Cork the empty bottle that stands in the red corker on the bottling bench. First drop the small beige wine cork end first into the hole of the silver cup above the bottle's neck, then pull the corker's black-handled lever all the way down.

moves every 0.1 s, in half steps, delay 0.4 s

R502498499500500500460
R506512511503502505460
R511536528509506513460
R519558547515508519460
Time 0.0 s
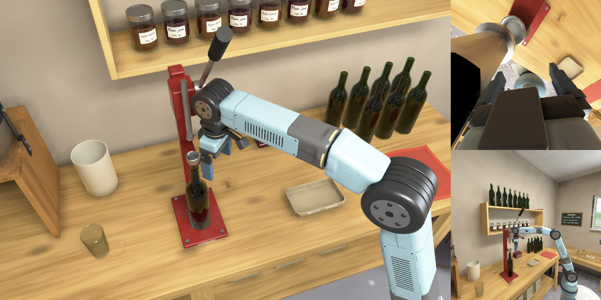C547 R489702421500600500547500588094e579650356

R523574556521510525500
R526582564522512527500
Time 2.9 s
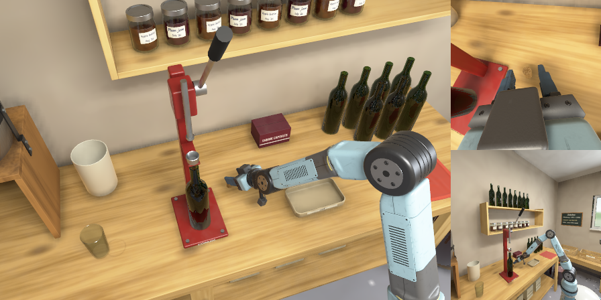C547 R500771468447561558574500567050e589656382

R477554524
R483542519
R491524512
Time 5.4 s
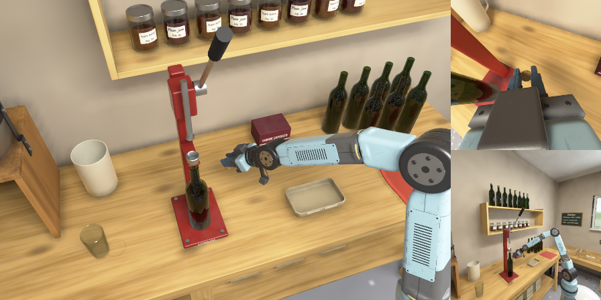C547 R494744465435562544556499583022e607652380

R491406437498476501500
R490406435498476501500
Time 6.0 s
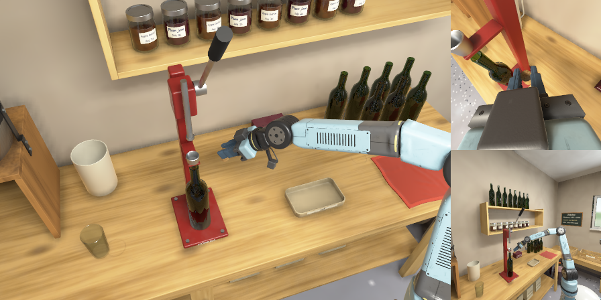C547 R491714447426562526533500594022e625650375

R436442458500480500500e473516547
R422464474500482500500e459524566
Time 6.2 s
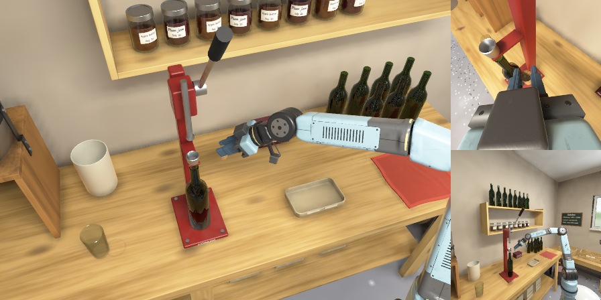C547 R490705440424562520525499597022e629649373

R425484488500488500500e450522555
R438494495
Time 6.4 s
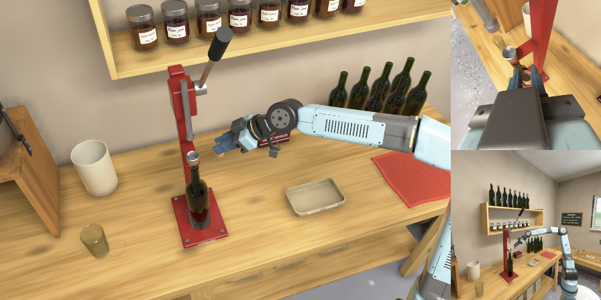C547 R487695434422562512515500599022e630649373

R465498499
hold
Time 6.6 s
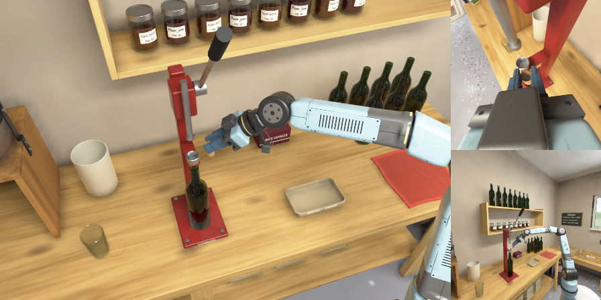C547 R480690430422562507508500600022e627650376

hold
hold
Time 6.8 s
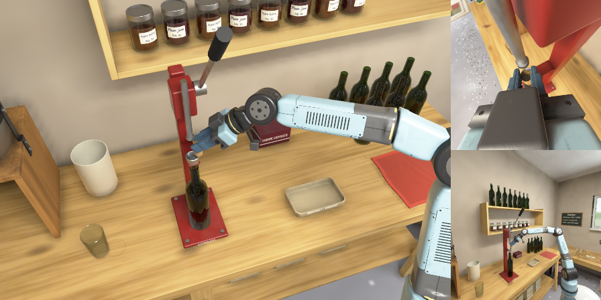C547 R472689429422562504504500600022e622653383

hold
hold
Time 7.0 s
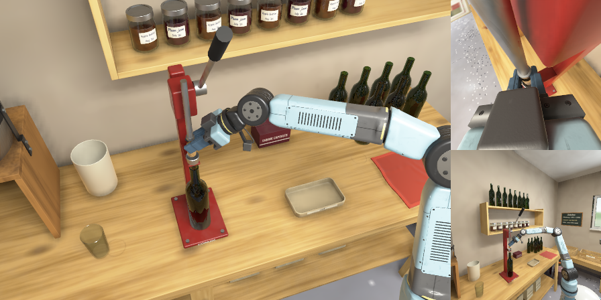C547 R469689429422562504504500600022e618654384

hold
R500510500
R500522500
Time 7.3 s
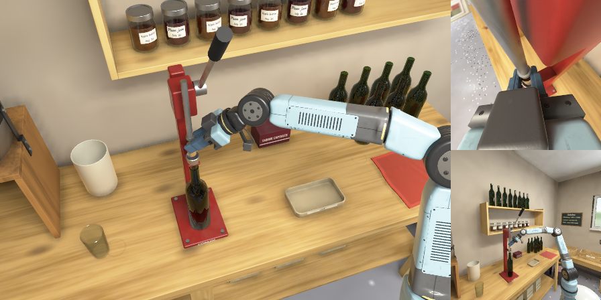C547 R469689429422562504505500600022e618654384

R500526500
R502524499
R502524499
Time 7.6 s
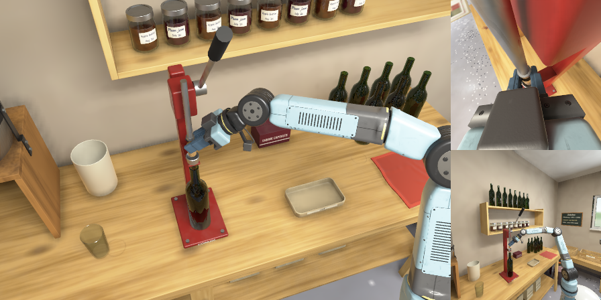C547 R469690429422562504505500600022e618654384

R500526500
R500526500
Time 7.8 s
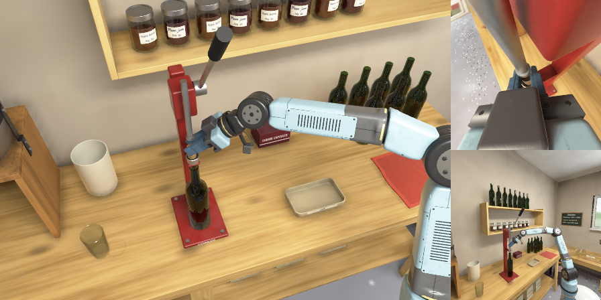C547 R469693429421562504505500600022e618654385

hold
hold
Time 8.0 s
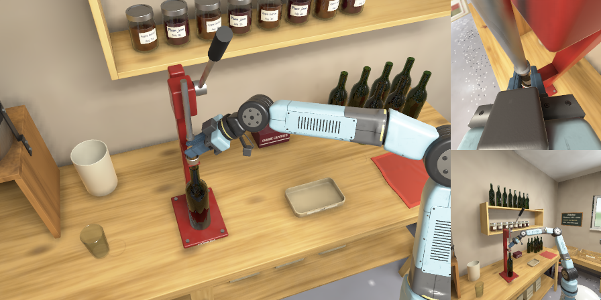C547 R469694429421561504505499600022e618654385

hold
R498506501498500496510
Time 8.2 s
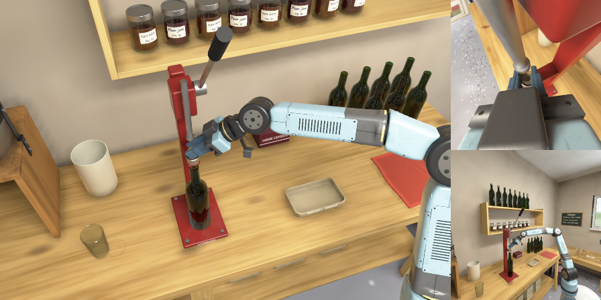C547 R469696429421561504505499600022e619654386

R498500501498500496513
R500498500499500498500
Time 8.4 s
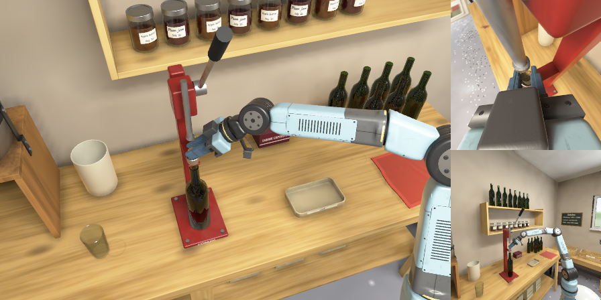C547 R469696429421561504505499600022e619654386

hold
hold
R504494500500500500511
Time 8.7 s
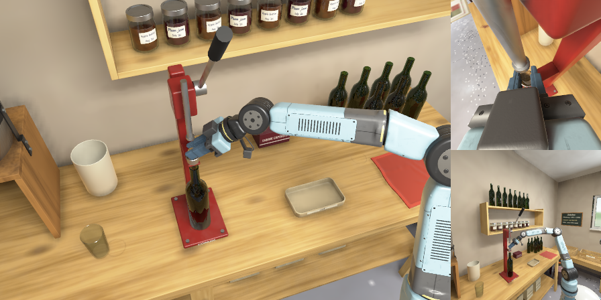C547 R469696429421561504505500600025e619654386

R529484498
R553470496497500499500
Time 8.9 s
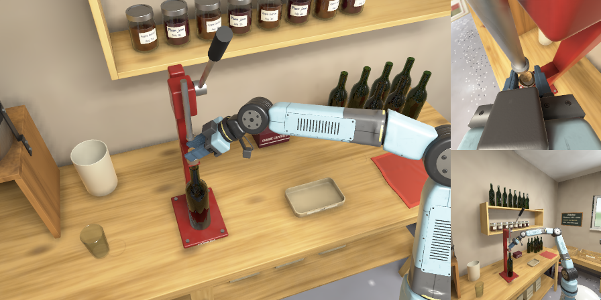C547 R469696429421561504505500600035e618654386

R564460492486500499500
R560458488471500497500
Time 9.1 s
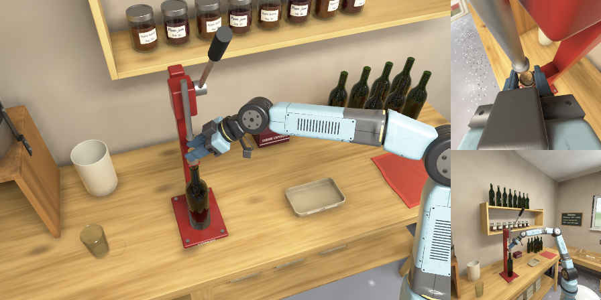C547 R469696429421561504505500600040e618654386

R554454486462500498500
R549452485461500496500
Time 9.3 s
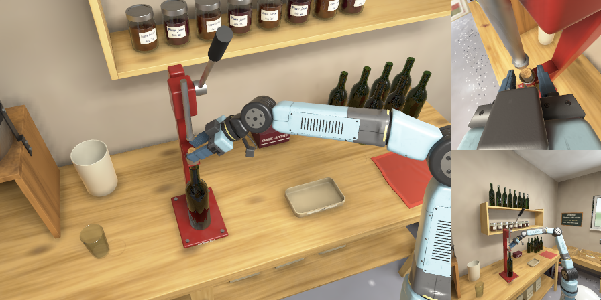C547 R473694429421561504505500600046e620654385

R544448485460500494500
R540444481459500495500
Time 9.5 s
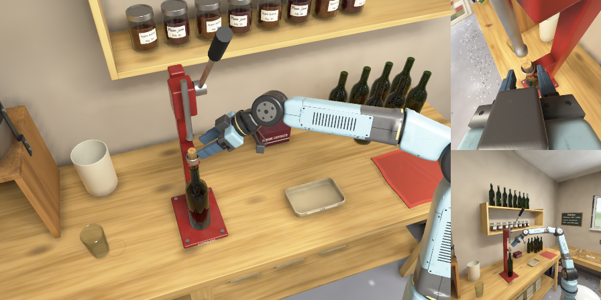C547 R479690428422562500505507600046e626653383

R535440481460500497500
R530436479460500497500
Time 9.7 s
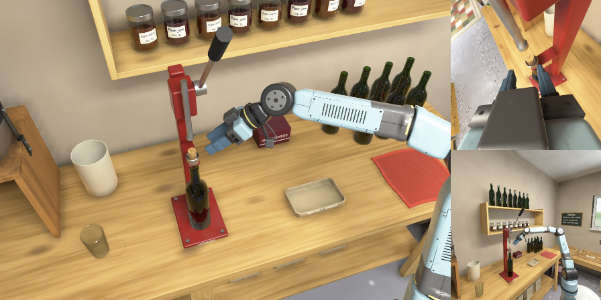C547 R485686426422562491505521598046e630654384

R525434479461500496500
R521434480461500496500
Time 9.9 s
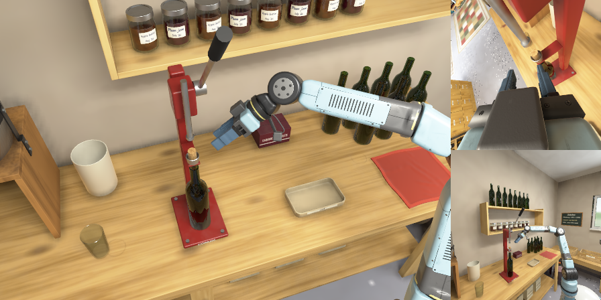C547 R489680425423562482506534594046e632655384

R518434479460500497500
R517432477460502497500
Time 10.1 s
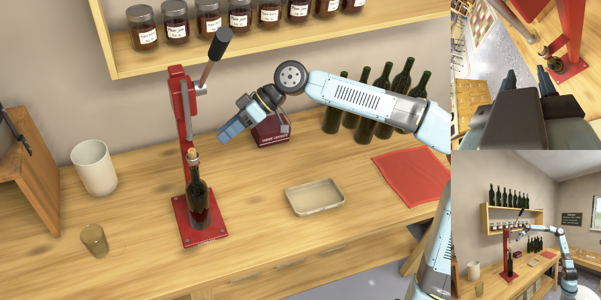C547 R493674423424559474507548588046e634655385

R518432479461502496500
R518430479462500498500
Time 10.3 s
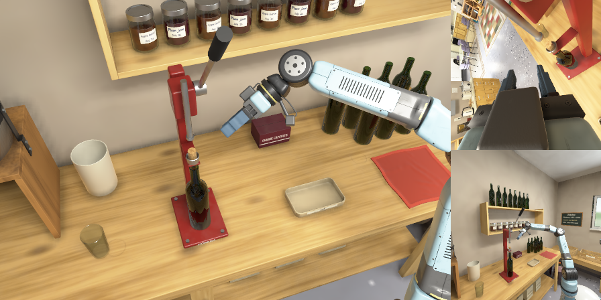C547 R495667421425556466508560580046e634656386

R517432481461500499500
R518430479460500497510
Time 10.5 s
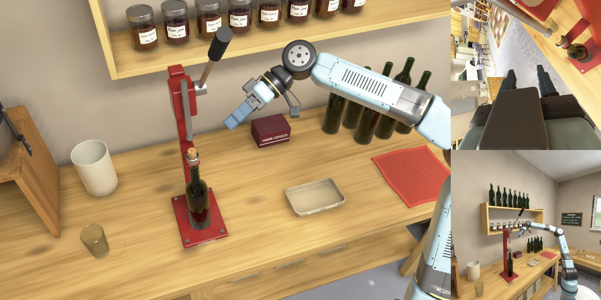C547 R497660418425552458509571570046e633657388

R516430480461500496500
R517430481461500496500e504508511
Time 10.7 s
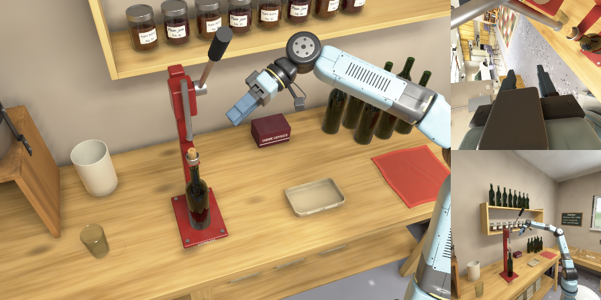C547 R499653416426547452511580559046e633657388

R518430479461500499500
R518430483461500499500
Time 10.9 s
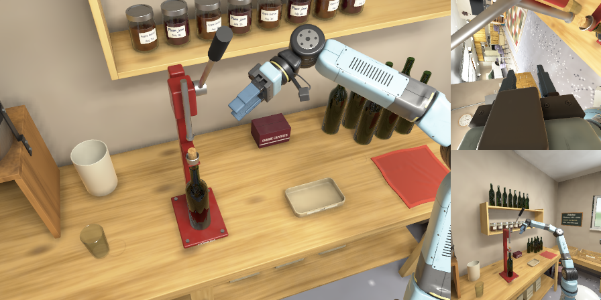C547 R501646414426539445512587547046e633657389

R516430480461500496500
R518430483461502496500
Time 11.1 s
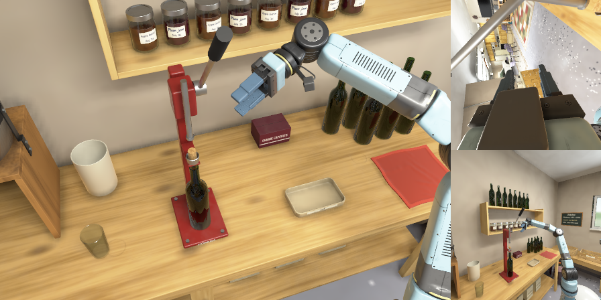C547 R502639412427533440514593534056e633658390

R518428483460502497500
R518428483460500497500
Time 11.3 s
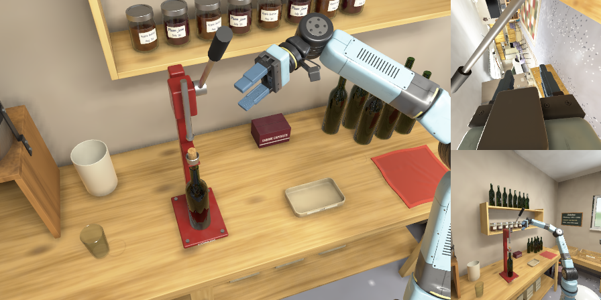C547 R504631410427524436514597520056e633658391

R515430481462500498500
R512430480462502498500
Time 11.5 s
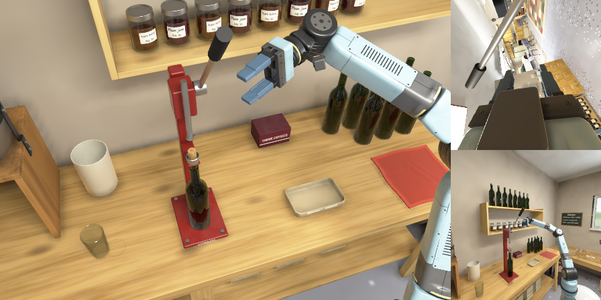C547 R506624408427516434517598506056e634658391

R506430478460502497500
R498430476460500497500
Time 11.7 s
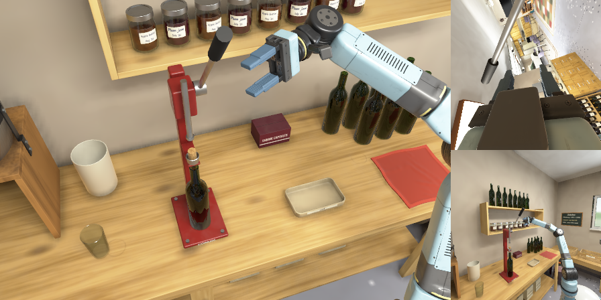C547 R508617407427507432518598491056e635658390

R489434472462500498500
R482438471462502498500
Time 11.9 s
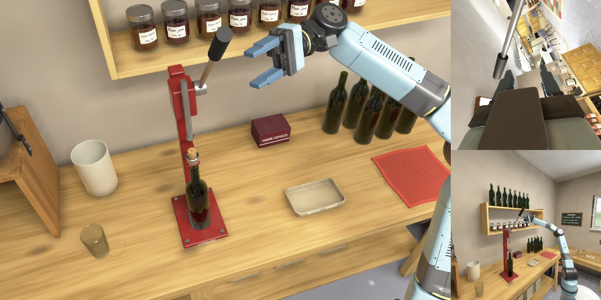C547 R509610404427499432519596478056e636658389

R476444468460502497500
R466450466460500497500
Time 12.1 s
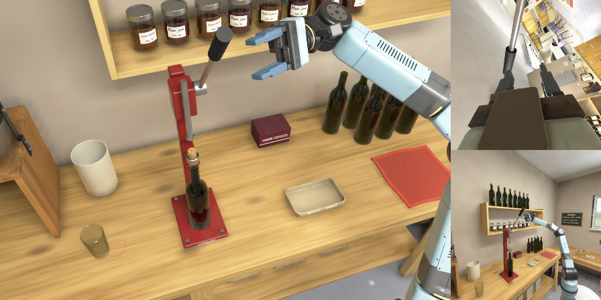C547 R510602402426490433520591464056e637657387

R454456461465500499500
R447460458472502499500
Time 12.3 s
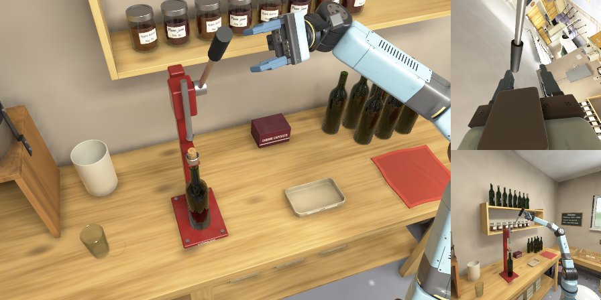C547 R508596399426482435521585452056e636656386

R445464457484502500500
R449470462
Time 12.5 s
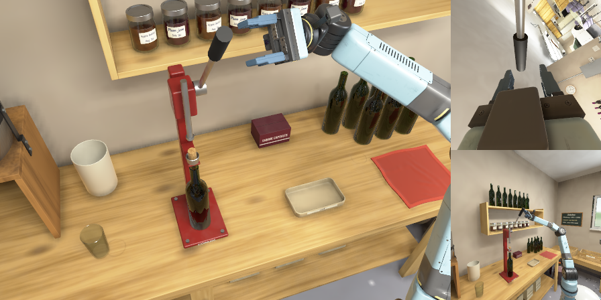C547 R505590396425473439522576439056e636655384

R469482476
hold
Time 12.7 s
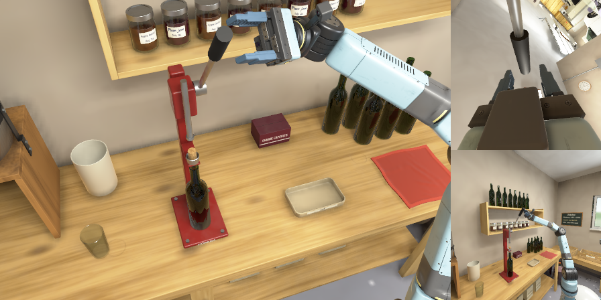C547 R499586392425467443523568431056e634654382

R502496499
hold
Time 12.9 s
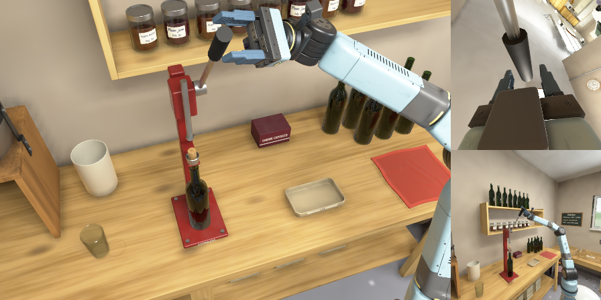C547 R493582387425464445523565427056e630653381

hold
hold
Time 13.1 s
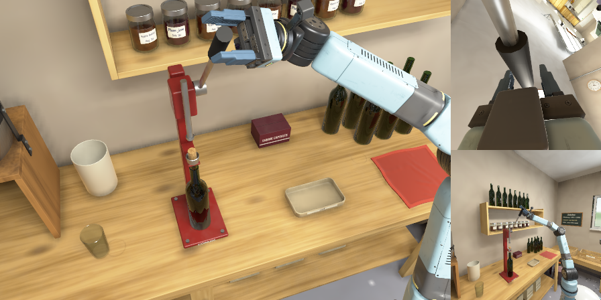C547 R491581385425464445523565427056e627652380

hold
R502498499500500500460
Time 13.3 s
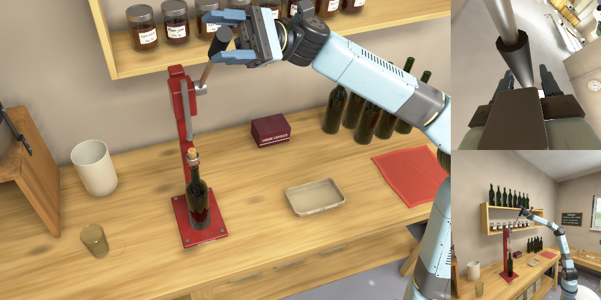C547 R491581385425464445522565427056e627652380

R501498497
R502498495
R502502492503500501500
R507514483508500502500
R511528469514500504500
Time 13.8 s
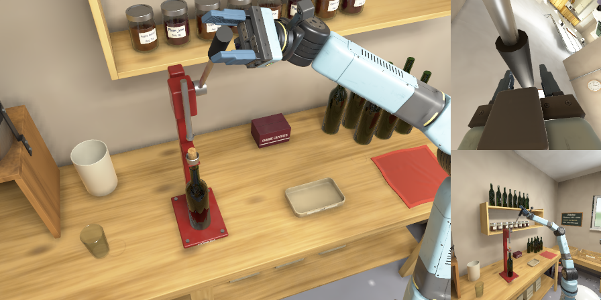C547 R491581385425464445522565427056e627652380

R517548452522500506500
R519566439527500508500
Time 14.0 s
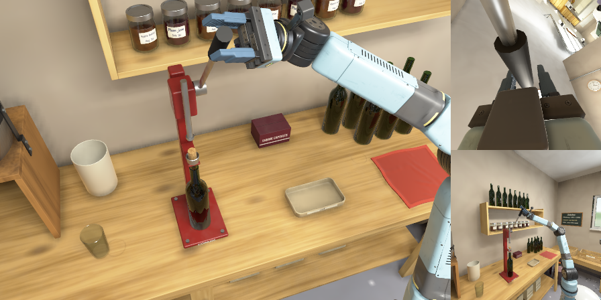C547 R491581385425464445522565427043e627652380

R522582436533500510500
R520592437534500509500e549510503
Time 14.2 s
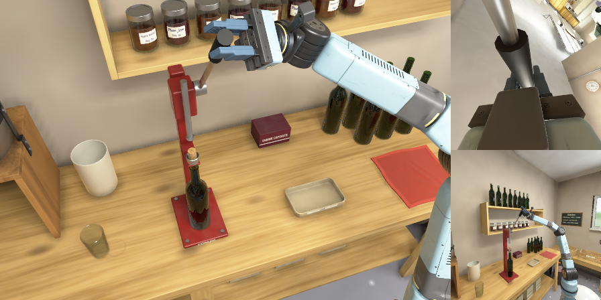C547 R491582383425465444522567429032e628652379

R519598442534498509500e544512506
R517602447534498509500e540514510
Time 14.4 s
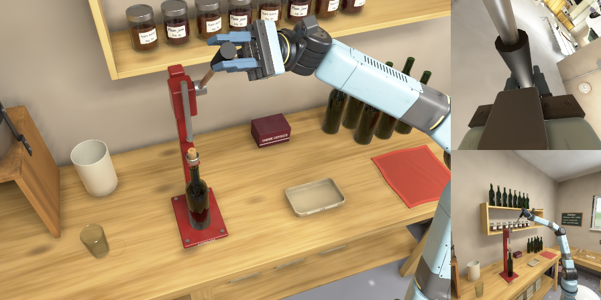C547 R493587379426467442520573434032e632652379

R515606456534498509500e534514513
R512606464536498508500
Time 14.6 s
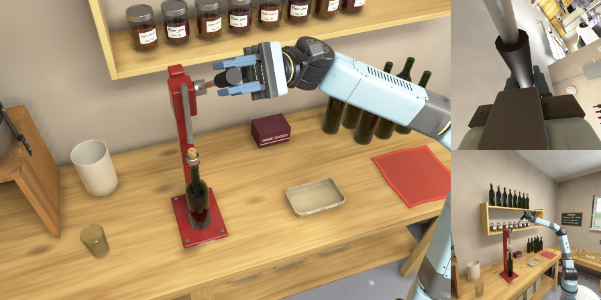C547 R495596372427472438516581444032e637653380

R508600473536500508500
R507592480536500508500
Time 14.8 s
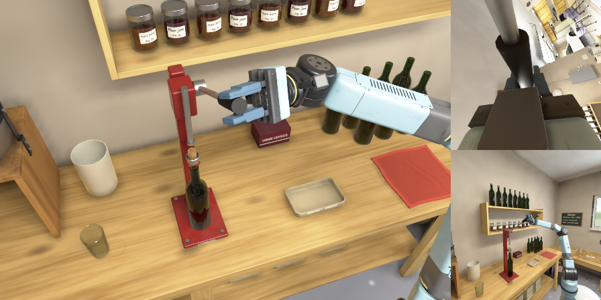C547 R497606365428477435512588455032e642654380

R505578488536500508500e511502499
R503566494536498508500e504496491
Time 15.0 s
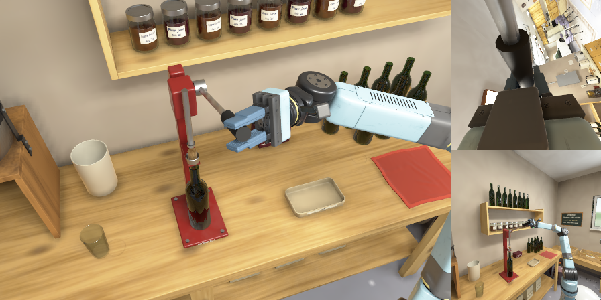C547 R498617360429482432508594467032e646656382

R503556496533500507500
R501560497532500505500
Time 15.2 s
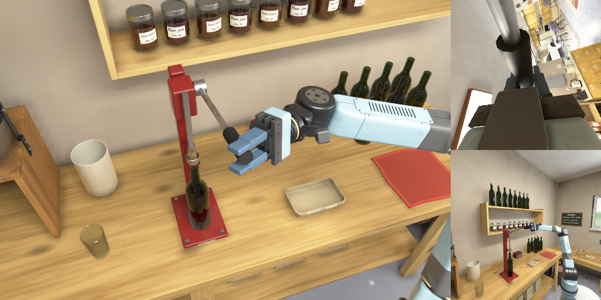C547 R499628357429489431504598479032e649658384

R500580500533500507500
R500604500533498507500
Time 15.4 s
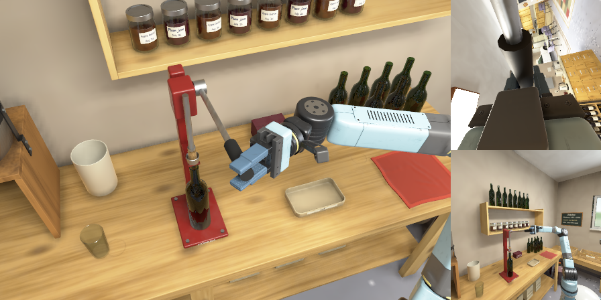C547 R500637356429494430501600491032e650659385

R496596509530500509500e506510515
R494604515529502507500e501510515
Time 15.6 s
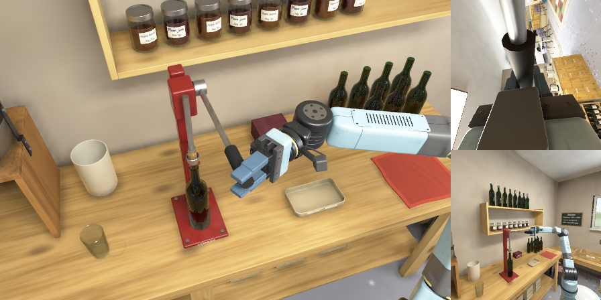C547 R500641355429499429498600500033e650659384

R493608524529502507500e498512522
R489606531527502508500e494514526
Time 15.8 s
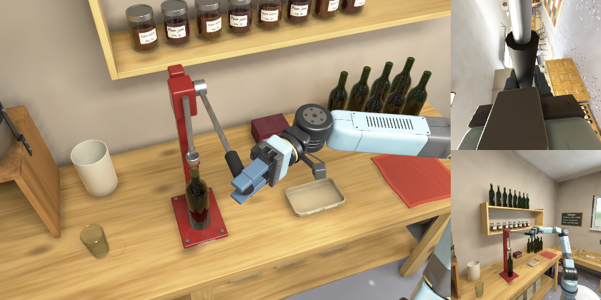C547 R500649355430505429496599510033e651659385

R487602539523502505500
R485596543523502504500
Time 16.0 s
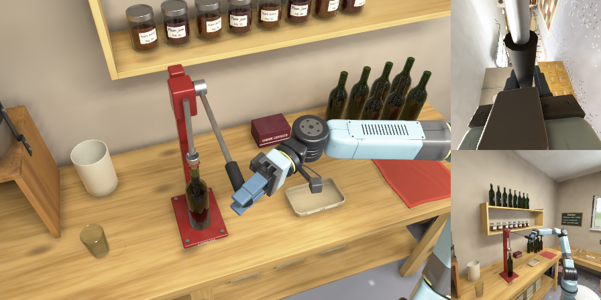C547 R500659355430509430493598520033e652661388

R485582544523502504500
R486568542521502505500
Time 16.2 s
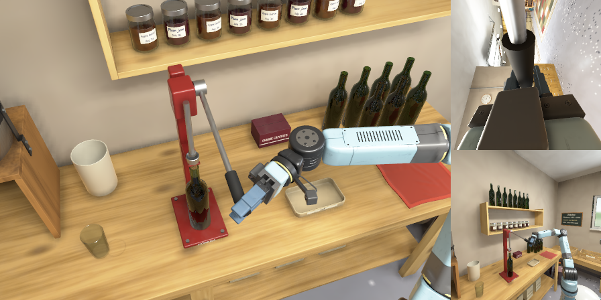C547 R500670357429514431490595530032e652663391

R488550536515502503500
R490536528513502502500
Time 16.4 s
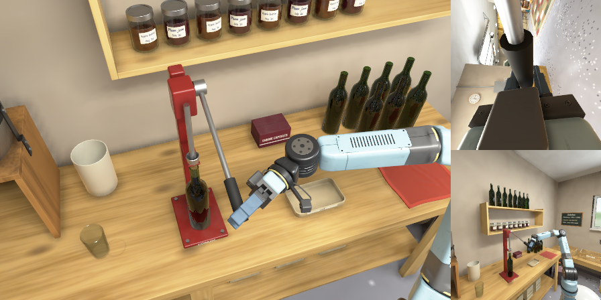C547 R499681360428518432486591538032e651665394

R492524523507502501500
R494516519504502500500
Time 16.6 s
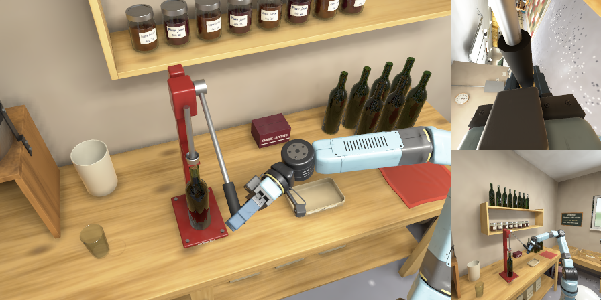C547 R497691364428522434484587546032e650666398

R495506512502502499500
hold
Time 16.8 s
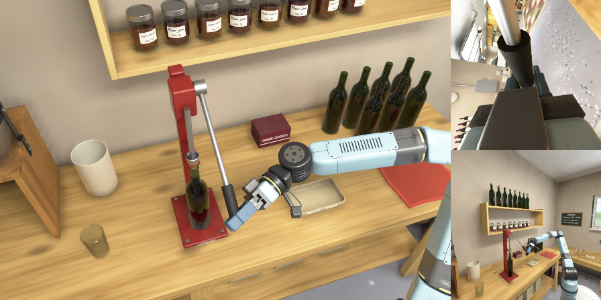C547 R496697368427525436482583552032e649668400

hold
R501472490488502495500
